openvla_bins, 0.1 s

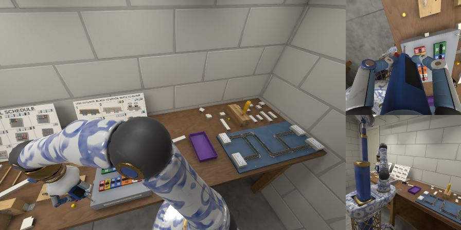R -350 287 497, 0 75 66, 50 -57 65, 37, tips 0 -22 144, 24 15 145, -27 11 146. Base. Camera 1624, 0 -74 -67

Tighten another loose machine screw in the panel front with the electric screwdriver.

128 128 128 128 128 128 40 128 128 128 128 128 128 128 128 128 128 128 128
